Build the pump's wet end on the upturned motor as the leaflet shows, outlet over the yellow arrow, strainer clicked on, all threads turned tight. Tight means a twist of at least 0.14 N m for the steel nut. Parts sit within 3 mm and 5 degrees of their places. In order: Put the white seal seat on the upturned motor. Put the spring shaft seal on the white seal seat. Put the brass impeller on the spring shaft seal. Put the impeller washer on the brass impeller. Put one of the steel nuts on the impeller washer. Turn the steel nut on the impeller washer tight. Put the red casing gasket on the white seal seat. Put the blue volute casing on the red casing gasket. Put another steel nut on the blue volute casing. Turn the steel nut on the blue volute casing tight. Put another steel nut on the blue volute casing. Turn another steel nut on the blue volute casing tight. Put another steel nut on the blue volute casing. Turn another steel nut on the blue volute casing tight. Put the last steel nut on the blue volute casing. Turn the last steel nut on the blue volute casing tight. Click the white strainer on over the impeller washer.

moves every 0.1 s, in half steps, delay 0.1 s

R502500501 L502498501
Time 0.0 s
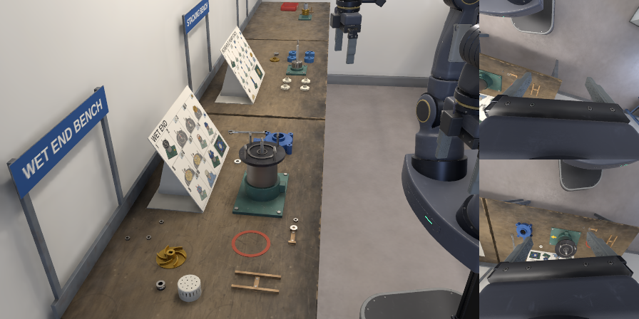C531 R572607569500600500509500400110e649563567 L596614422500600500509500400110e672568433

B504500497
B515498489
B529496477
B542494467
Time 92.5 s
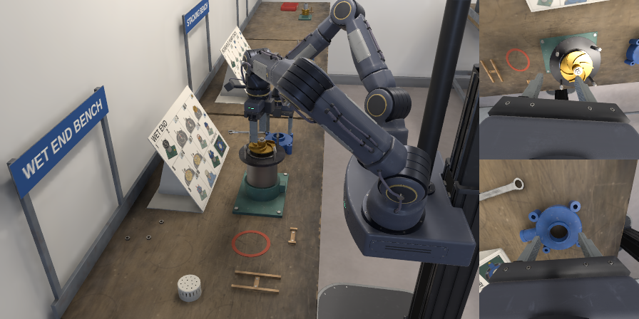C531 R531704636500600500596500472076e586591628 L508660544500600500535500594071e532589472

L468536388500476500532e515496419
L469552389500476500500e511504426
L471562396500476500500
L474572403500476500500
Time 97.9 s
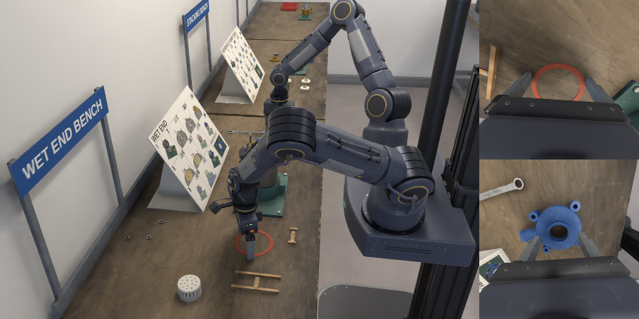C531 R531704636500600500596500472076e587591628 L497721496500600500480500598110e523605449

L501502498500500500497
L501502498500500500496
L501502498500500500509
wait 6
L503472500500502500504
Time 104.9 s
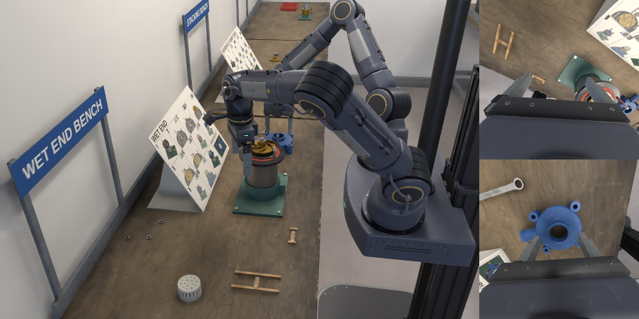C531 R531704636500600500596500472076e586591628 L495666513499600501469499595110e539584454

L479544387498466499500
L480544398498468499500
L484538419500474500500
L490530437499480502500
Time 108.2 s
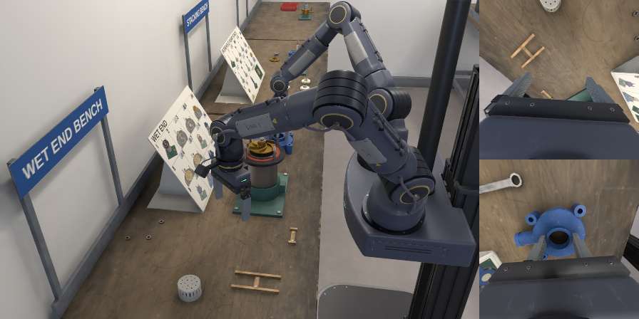C531 R531711637500600500598500478051e584594630 L489679484500600500440500580110e544585441

R499446492500508500500
R495422478502522501500
R491402461502534501500
R488398449500540500500
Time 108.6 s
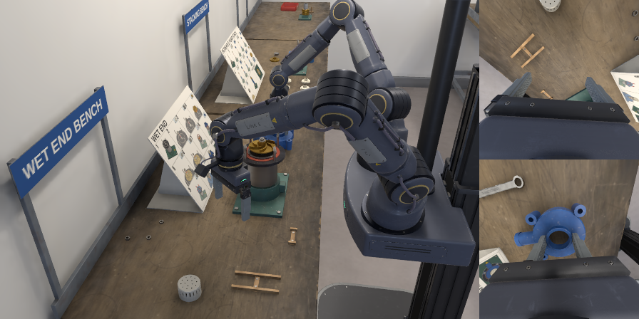C531 R531703635500600500596500471051e587590627 L489679484500600500440500580110e545585441

R485404443499542502500
R486414439500544503500
R485414433502546501500
R483418429500544500500
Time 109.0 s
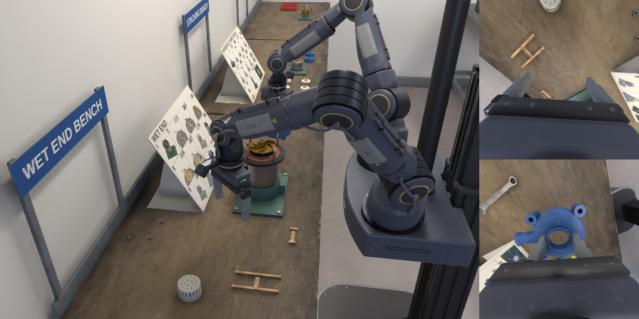C531 R528685624500600499582500443051e591580617 L489679484500600500440500580110e545585441

R483422426500544500500
R481424425502544501500
R481428422502544501500
R481430419499544502500
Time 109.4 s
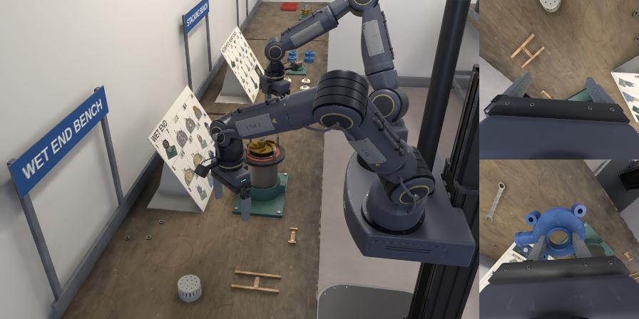C531 R524670609501600500559500419051e594574609 L489679484500600500440500580110e545585441

R481434417499544502500
R479438415502544501500
R480444411502544501500
R480452408499544502500
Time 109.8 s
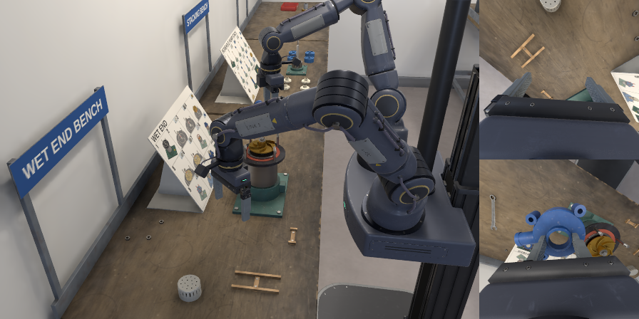C531 R520658591500600500529500404051e593572605 L489679484500600500440500580110e545585441

R478460407499544502500
R478472407500542500500
R480484414500538500500
R484494425500534500500
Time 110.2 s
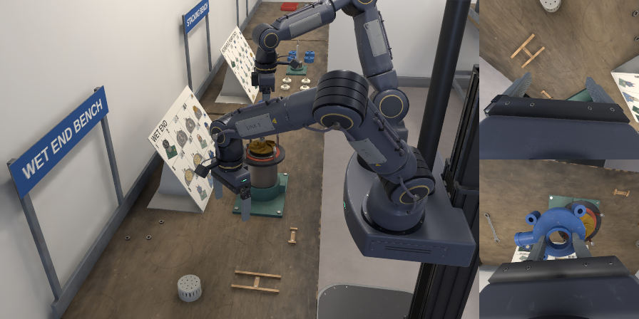C531 R515651572500600500497500400051e586572600 L489679484500600500440500580110e545585441

R488500446500526503500
R492502462500520503500e472508490
R496502476500512500500e478508495
R500496490
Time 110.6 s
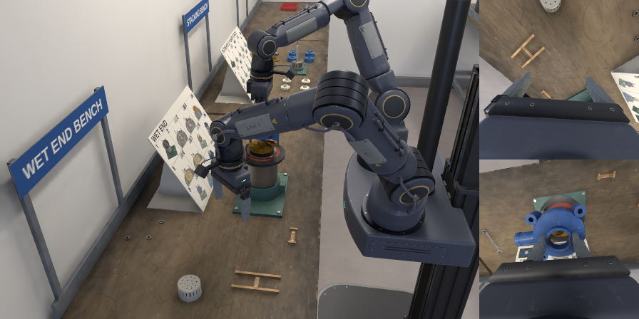C531 R512652559499600500476500403051e579573596 L489679483500600500440500580110e545585441

hold
hold
hold
hold
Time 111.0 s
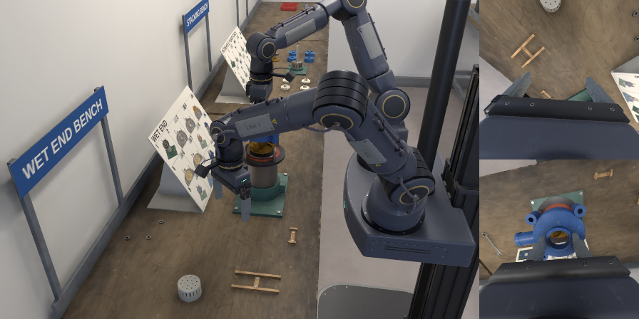C531 R512653558500600500475500403051e578574595 L489679484500600500440500580110e545585441

hold
hold
R503490503
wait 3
R503492500
R503496500
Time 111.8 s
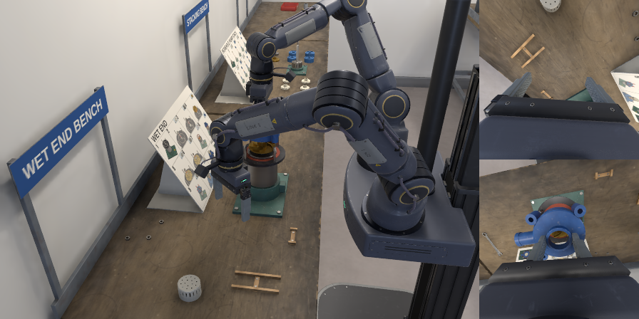C531 R512653558500600500475500403051e578574595 L489679484500600500440500580110e545585441

R504502498
R503502500
R504502501
R504502501
